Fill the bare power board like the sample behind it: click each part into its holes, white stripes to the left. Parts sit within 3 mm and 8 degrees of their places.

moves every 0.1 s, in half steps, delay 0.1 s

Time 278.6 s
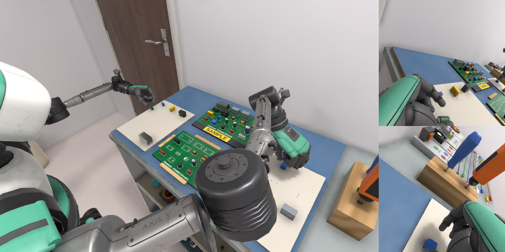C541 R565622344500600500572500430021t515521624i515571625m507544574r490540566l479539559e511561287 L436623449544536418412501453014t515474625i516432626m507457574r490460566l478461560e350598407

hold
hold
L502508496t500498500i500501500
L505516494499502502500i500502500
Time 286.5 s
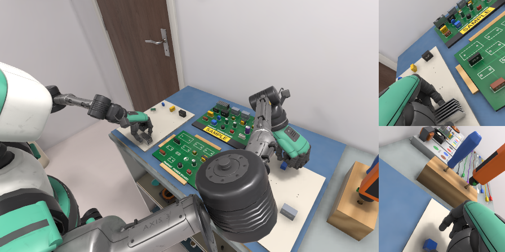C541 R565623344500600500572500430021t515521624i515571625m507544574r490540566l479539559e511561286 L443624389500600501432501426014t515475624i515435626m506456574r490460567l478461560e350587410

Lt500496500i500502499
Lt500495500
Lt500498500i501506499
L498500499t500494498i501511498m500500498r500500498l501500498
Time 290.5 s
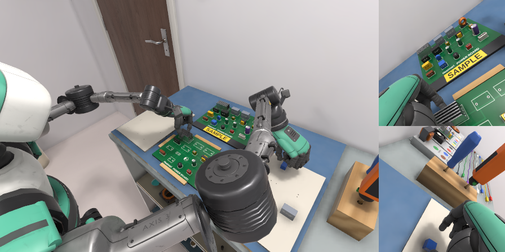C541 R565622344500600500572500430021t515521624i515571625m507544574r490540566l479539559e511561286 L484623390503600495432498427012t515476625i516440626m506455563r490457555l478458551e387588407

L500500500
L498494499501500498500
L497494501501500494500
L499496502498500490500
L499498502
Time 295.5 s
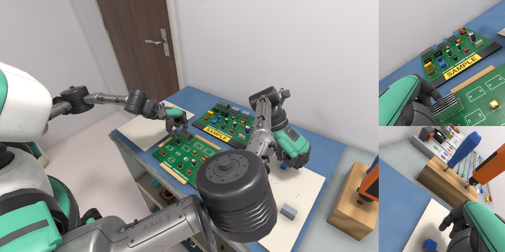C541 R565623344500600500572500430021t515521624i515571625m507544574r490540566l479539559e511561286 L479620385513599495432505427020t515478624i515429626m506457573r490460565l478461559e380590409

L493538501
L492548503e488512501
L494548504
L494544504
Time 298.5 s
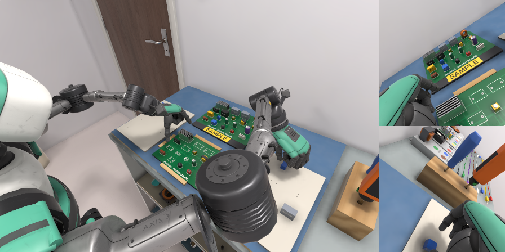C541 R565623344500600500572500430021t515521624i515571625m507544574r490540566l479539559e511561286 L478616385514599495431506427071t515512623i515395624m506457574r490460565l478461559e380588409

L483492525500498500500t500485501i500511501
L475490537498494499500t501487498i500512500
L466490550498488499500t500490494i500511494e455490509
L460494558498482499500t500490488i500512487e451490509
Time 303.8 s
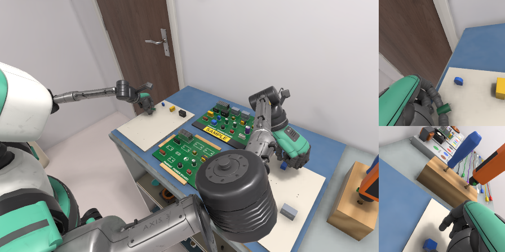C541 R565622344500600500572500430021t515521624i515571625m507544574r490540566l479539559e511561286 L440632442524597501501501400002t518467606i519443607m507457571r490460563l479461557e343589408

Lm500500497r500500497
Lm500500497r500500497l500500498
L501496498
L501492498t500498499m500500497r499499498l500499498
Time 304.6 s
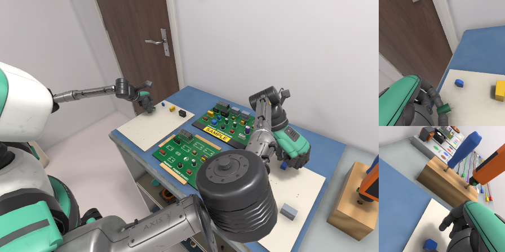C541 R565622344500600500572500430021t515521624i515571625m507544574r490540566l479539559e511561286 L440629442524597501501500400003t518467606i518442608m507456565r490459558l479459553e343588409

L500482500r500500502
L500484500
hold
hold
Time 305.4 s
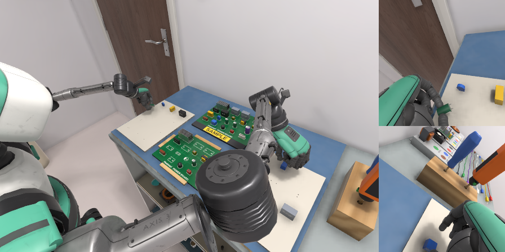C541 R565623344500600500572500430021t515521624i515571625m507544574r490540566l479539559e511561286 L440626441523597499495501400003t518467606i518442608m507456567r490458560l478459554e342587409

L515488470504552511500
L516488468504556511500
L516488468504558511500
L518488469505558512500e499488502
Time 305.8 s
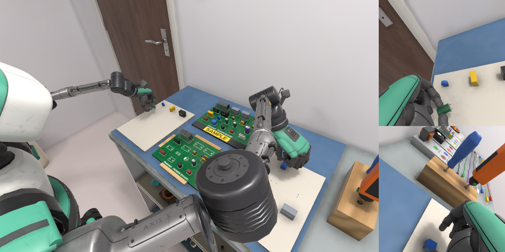C541 R565623344500600500572500430021t515521624i515571625m507544574r490540566l479539559e511561286 L443624435513599495459501409003t518467606i518442608m507456567r490458560l478459554e341586408

L518488469508558511500e504488502
L518490469513556513500e510492503
L518490469517554515500
L518492469522554518500
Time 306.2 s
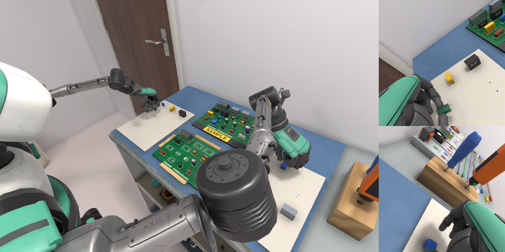C541 R565622344500600500572500430021t515521624i515571625m507544574r490540566l479539559e511561286 L446622428502600499426501433003t518467606i518442608m507456567r490458560l478459554e343584409

L517492471525552517500t500499500i501504498m500500501
L517492471529552514500
L515492470530552511500
L515494470531552509500
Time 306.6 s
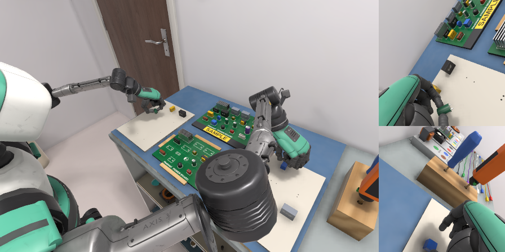C541 R566623344500600500572500430021t515521624i515571625m507544574r490540566l479539559e511561286 L450620423494598519406501465003t518467607i519442608m507456568r490458560l478459554e346584410

L513494470532550507500
L513494470537546503500
L511496470540540500500e494494499
L509498469544536497500
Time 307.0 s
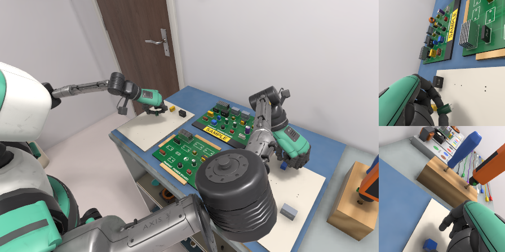C541 R565623344500600500572500430021t515521624i515571625m507544574r490540566l479539559e511561286 L453618418500590544400501499003t518467607i519442608m507456568r490458560l478459554e346583410

L508496470547532495500
L508498470549530491500
L505500471547528490500
L504500470546522489500
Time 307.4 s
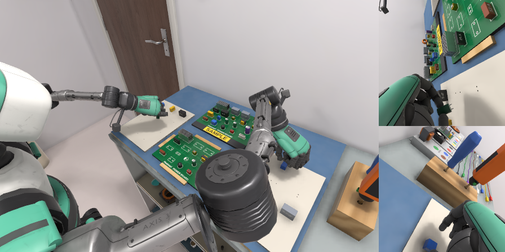C541 R565623344500600500572500430021t515521624i515571625m507544574r490540566l479539559e511561286 L456617413517569570403501522003t518467607i519443608m507456568r490458560l478459554e343585409

L504502470545516487500
L503502472543512486500
L502500474541512485500
L499500479537510485500
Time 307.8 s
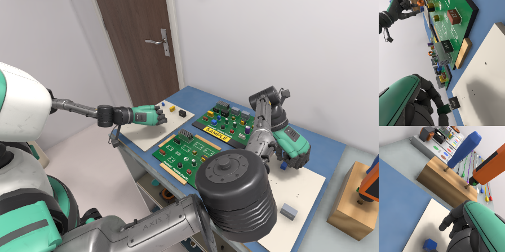C541 R565623344500600500572500430021t515521624i515571625m507544574r490540566l479539559e511561286 L457616408530542585406500533003t518467607i519443608m507456568r490458560l478459554e342590408

L496500485529506488500
L497500492517504493500
hold
L500500500502500501500
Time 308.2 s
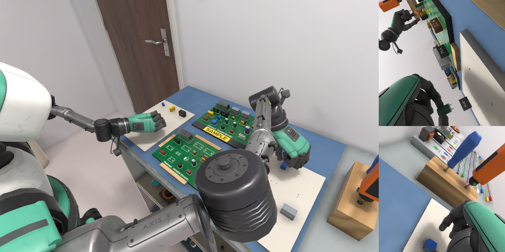C541 R565623344500600500572500430021t515521624i515571625m507544574r490540566l479539559e511561286 L456616405536525590407501537003t518467607i519443608m507456568r490458560l478459554e341593407

hold
hold
L500506500
L499516497
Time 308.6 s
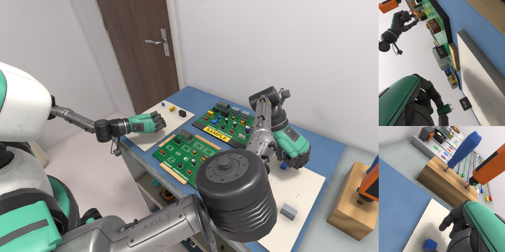C541 R565623344500600500572500430021t515521624i515571625m507544574r490540566l479539559e511561286 L457616405536525590407500537003t518467607i519443608m507456568r490458560l478459554e341593407

L497524496e505506498
L497528496501498498500e504508500
L497526496
L498522495
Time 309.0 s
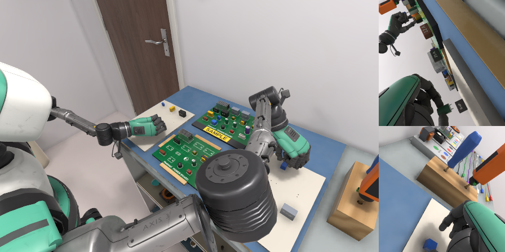C541 R565623344500600500572500430021t515521624i515571625m507544574r490540566l479539559e511561286 L456621405536524590407501536003t518467607i519443608m507456568r490458560l478459554e342595407

L499516497
L500512500
L500506500498500499500
hold
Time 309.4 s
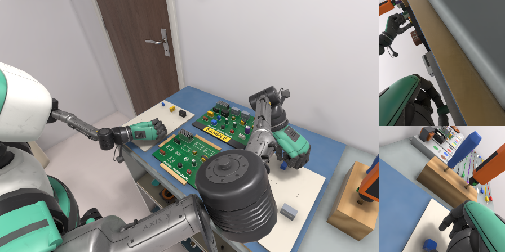C541 R565623344500600500572500430021t515521624i515571625m507544574r490540566l479539559e511561286 L456624404535524590407501536003t518467607i519443608m507456568r490458560l478459554e342596406

hold
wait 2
L497502501
L497504501
L498506499
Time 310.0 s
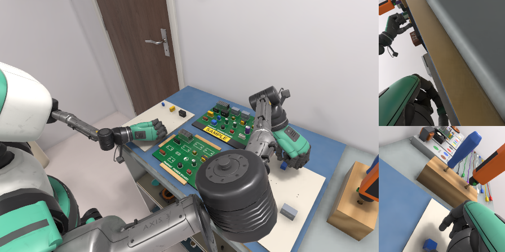C541 R565623344500600500572500430021t515521624i515571625m507544574r490540566l479539559e511561286 L456625404536525590407501536003t518467607i519443608m507456568r490458560l478459554e341596406

L498504499
L500504500
L500504500
hold
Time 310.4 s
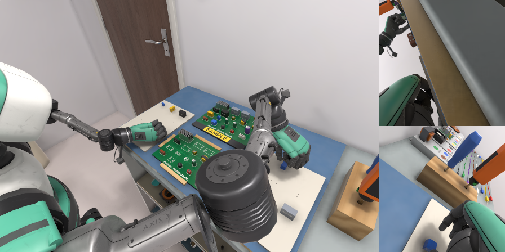C541 R565623344500600500572500430021t515521624i515571625m507544574r490540566l479539559e511561286 L456626404535525590407501536003t518467607i519443608m507456568r490458560l478459554e341597406

hold
hold
L500500500
L501502498
hold
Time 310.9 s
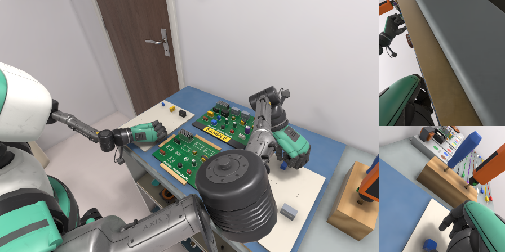C541 R565623344500600500572500430021t515521624i515571625m507544574r490540566l479539559e511561286 L456626404536525590407501536003t518467607i519443608m507456568r490458560l478459554e341597406

L498502499
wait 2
L500500500
hold
Li500503498
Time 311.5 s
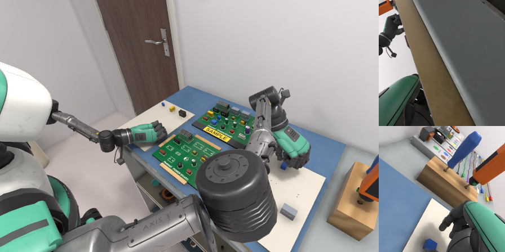C541 R565623344500600500572500430021t515521624i515571625m507544574r490540566l479539559e511561286 L456627404536525590407501536003t518467607i519443608m507456568r490458560l478459554e341597406

Lt500499500i500501500
Lt500501500i500499500
Lt500502500i500499500
Lt500503500i500498500
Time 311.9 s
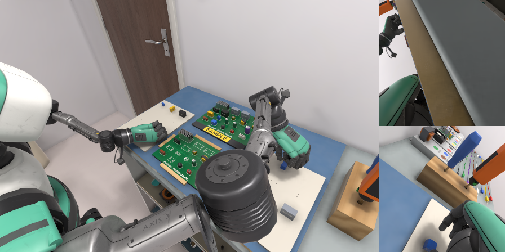C541 R565623344500600500572500430021t515521624i515571625m507544574r490540566l479539559e511561286 L456627404536525590407501536004t518468607i518441608m507456568r490458560l478459554e341597406

Lt500503500i500497500
Lt500505500i500493499m500500501r500500501l500500501
Lt499507500i499490499m500500504r500501503l500500502
Lt499504500m500501505r500502503
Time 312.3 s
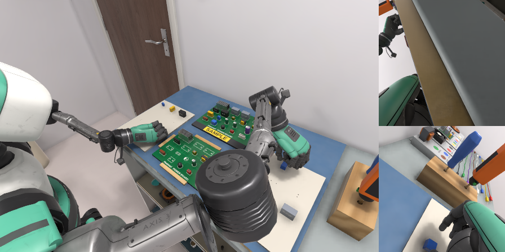C541 R565623344500600500572500430021t515521624i515571625m507544574r490540566l479539559e511561286 L456627404536525590407501536013t518474607i518435608m507456569r490459561l478459555e341597406

Li499496500r500501503l500500502
Lm500500503r500500502
Lr500500502l500500501
Lr500500502l500500501
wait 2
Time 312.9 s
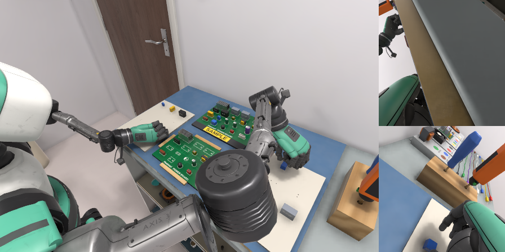C541 R565623344500600500572500430021t515521624i515571625m507544574r490540566l479539559e511561286 L456627404536525590407501536017t517476607i517431608m507456574r490460566l478459558e341597406

Ll501502502
L500498500
L500492500
L501482498
L499472497
L500466500
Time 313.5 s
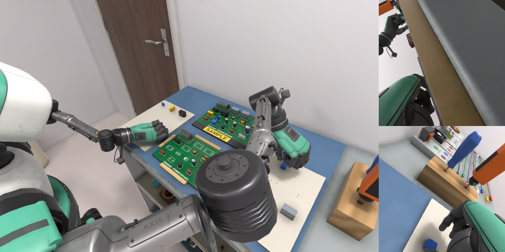C541 R565623344500600500572500430021t515521624i515571625m507544574r490540566l479539559e511561286 L456625404536525590407501536017t517476607i517431608m507456574r490460566l479461560e341596406

L501462503
L503462504499498502500
L506470505486494506500
L508482506470488510500
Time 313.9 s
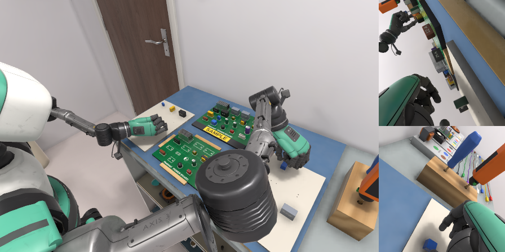C541 R565623344500600500572500430021t515521624i515571625m507544574r490540566l479539559e511561286 L456617405534526590406501535017t517476607i517431608m507456574r490460566l479461560e342593407

L510486507458484512500e531476513
L508486506450482515500
L508484506445480515500
L508488506445478512500
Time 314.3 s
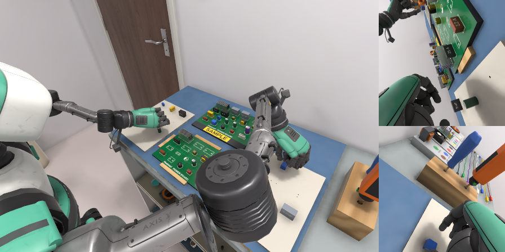C541 R565623344500600500572500430021t515521624i515571625m507544574r490540566l479539559e511561286 L458616406521555581403501524017t517476607i517431608m507456574r490460566l479461560e349588410

L506490505446470509500
L504492504450460506500
L505492503453454501500
L504492502454452497500
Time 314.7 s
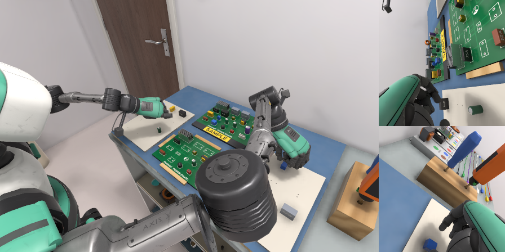C541 R565623344500600500572500430021t515521624i515571625m507544574r490540566l479539559e511561286 L458615406501582557400502500017t517476607i517431608m507456574r490460566l479461560e357587411

L499494502454450493500e521498502
L496496500456450489500
L492498498463450488500
L492500494470450487500
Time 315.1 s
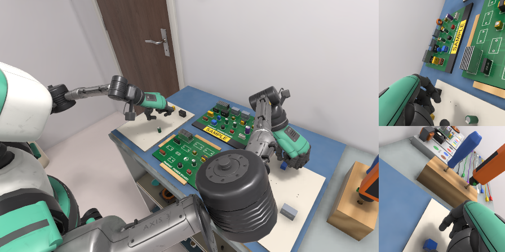C541 R565623344500600500572500430021t515521624i515571625m507544574r490540566l479539559e511561286 L458615405493596526406502465017t517476607i517431608m507456574r490460566l479461560e360588411

L490500493476450486500
L489500490479450485500
L489500490482458487500
L491500491487468489500
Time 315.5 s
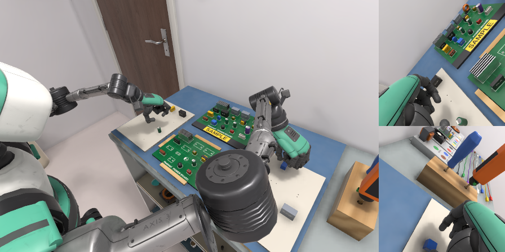C541 R565623344500600500572500430021t515521624i515571625m507544574r490540566l479539559e511561286 L456615403497600506425502434017t517476607i517431608m507456574r490460566l479461560e360591411

L495500497492482494500
L498500499
L500500500500498500500
hold
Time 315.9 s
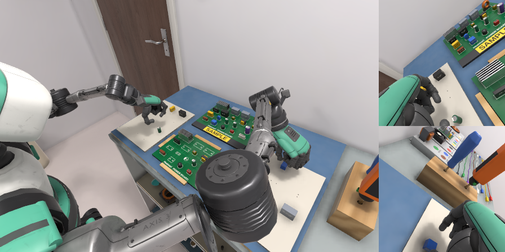C541 R565623344500600500572500430021t515521624i515571625m507544574r490540566l479539559e511561286 L455615402501600501433501426017t517476607i517431608m507456574r490460566l479461560e360591410

hold
hold
Lt501502504i499496506
Lt501511513i498485515
Lt502525517i498472516
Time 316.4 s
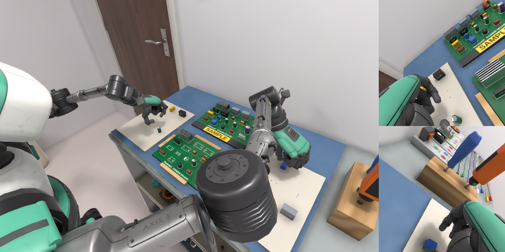C541 R565623344500600500572500430021t515521624i515571625m507544574r490540566l479539559e511561286 L455615402501600502433502426019t517477609i517428611m507456574r490460566l479461560e360591410

Lt500532512i499470509
Lt498525504
Lt497513499i501491499
Lt497505499
